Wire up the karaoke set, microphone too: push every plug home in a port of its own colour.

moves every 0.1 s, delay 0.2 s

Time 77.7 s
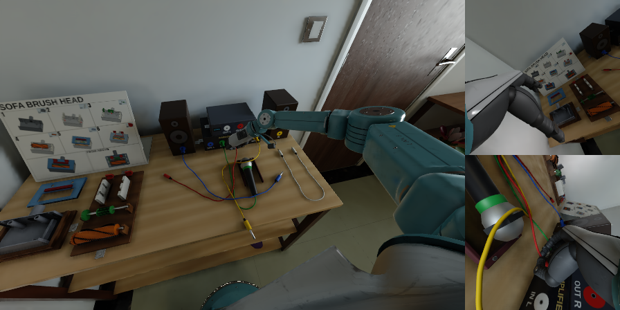C547 R503626379488590542404499474000t518537605i520552607m506544572e580557323 L380530270501600500539500408096t515512623i521394624m504394625e370534201 E477547

R499499506t501506497i501494497m500500497
R499498508t501507497i501493497m500500497
R499498510t500509496i500491495m500500497
R499498511t500511495i500490494m500500497
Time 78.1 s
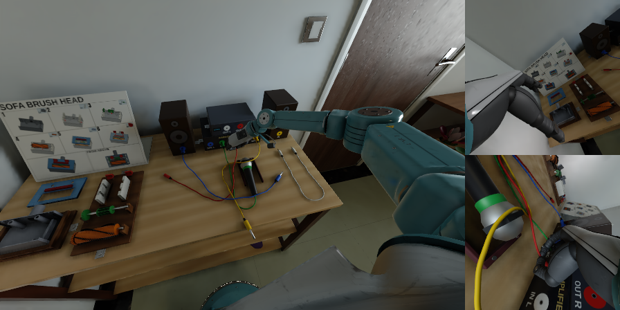C547 R502627379488590542404499473000t518537606i521552607m506544568e579558323 L380530270501600500539500408096t515512623i521394624m504394625e370534202 E477547

R498497513t500512494i500489493m500500497
R498497515t500513493i500487492m500500497
R498497515501501500500t500515492i501486491m500501498
Ri502485490
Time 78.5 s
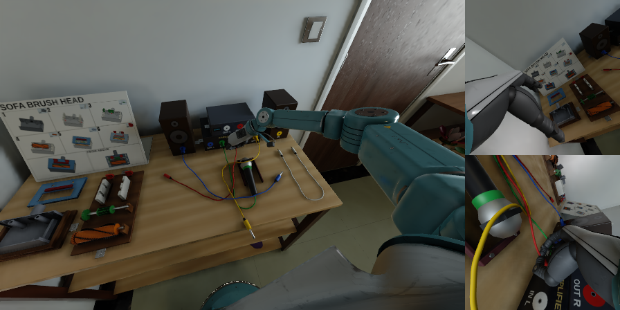C547 R502626381488590541404499473000t521538605i521553608m506544565e578558324 L380530270501600500539500408096t515512623i521394624m504394625e370534202 E477547

Rm500501499
R499497510
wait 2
R501498505
R502500500t499514493
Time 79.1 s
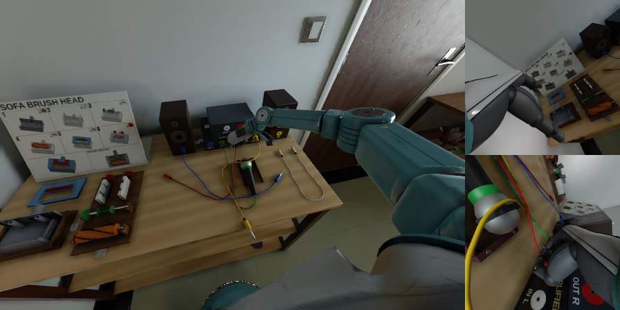C547 R502626382488590541404500473000t521538605i519553608m506545563e576559324 L380530270501600500539500408096t515512623i521394624m504394625e370534202 E477547

Rt499510495i502490493m500499503
R501500501t498501499i500500497m500500505
Rt498496501i499507499m500499509
Rt498495502i499508500m500499506
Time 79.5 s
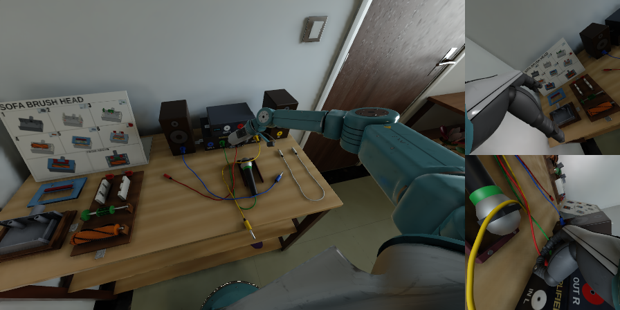C547 R502626381488590542404500473000t520538605i519553608m506545563e578558323 L380530270501600500539500408096t515512623i521394624m504394625e370534201 E477547

Rt498494502i499507501m500500503
Rt499497501i499503501m500500502
Rt500499500m500500502
R500500499t500497500i500502500m500500502
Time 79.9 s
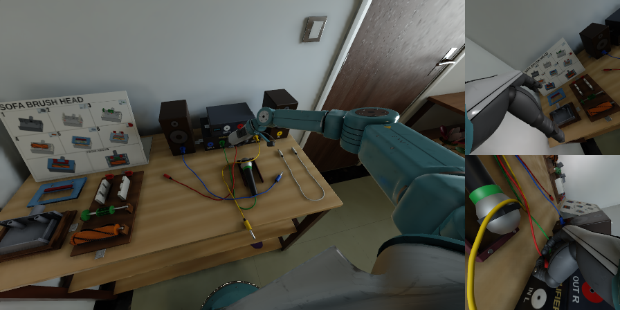C547 R502626382488590542404500474004t518533607i518561608m506543571e578558323 L380530270501600500539500408096t515512623i521394624m504394625e370534201 E477547

R500496498t500495500i500504500m500500502
R501491497t500496500
R504485494500503499500e509483501
R509482490500506497500
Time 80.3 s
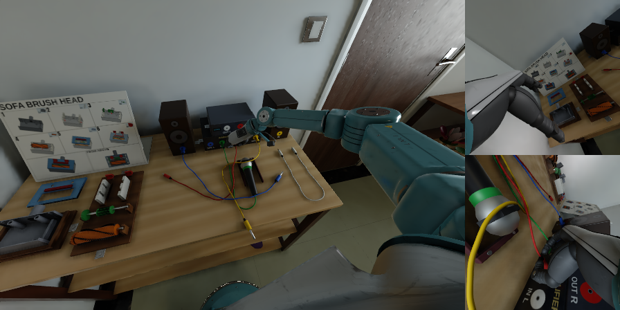C547 R502625381488590542404500474010t517529607i518565608m506544573e578558323 L380530270501600500539500408096t515512623i521394624m504394625e370534201 E477547

R515483483499512494500
R521487477497517492500
R526492474497521492500e523479491
R530496472497524492500e525492488
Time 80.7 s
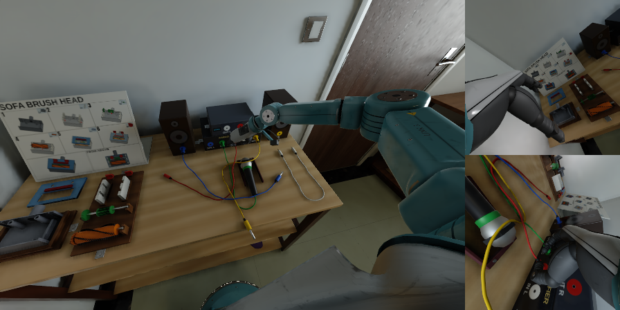C547 R508618375500590543401506486012t518528607i518566608m506543574e584548323 L380530270501600500539500408096t515512623i521394624m504394625e370534201 E477547

R534499470498526494500
R537499467499527497500
R541502464502527500500
R543503463505526503500
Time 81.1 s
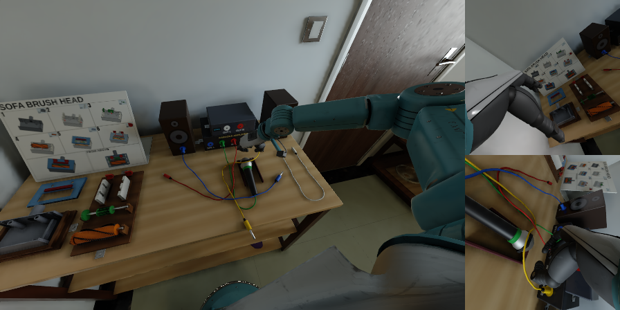C547 R522617363522591536403515521012t518528607i518566608m506543574e595542318 L380530269501600500539500408096t515512623i521394624m504394625e370534201 E477547

R540506464507522505500
R536508468509518506500
R526508476509513505500
R516507484506508503500
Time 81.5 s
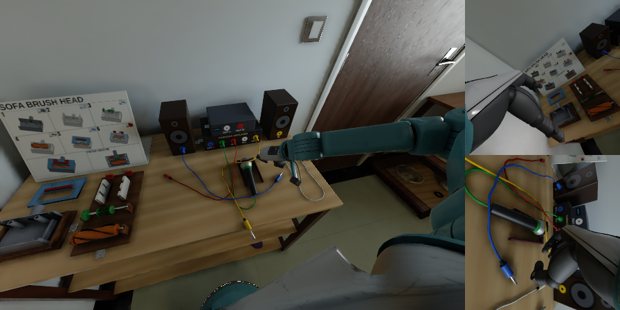C547 R540618347530589534416508554012t518528607i518566608m506543574e611546305 L380530270501600500539500408096t515512623i521394624m504394625e370534201 E477547

R508505492503504501500
R503502498
hold
hold
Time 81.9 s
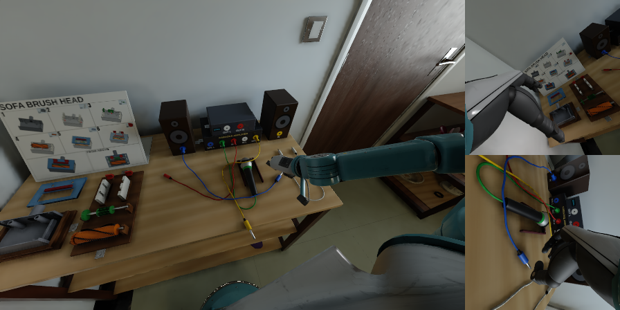C547 R547621341530588538422499563012t518528607i518566608m506543574e617548297 L380530269501600500539500408096t515512623i521394624m504394625e370534201 E477547

R499508500500499500500
R499517499500498500500
R498524499500497499500
R499526499
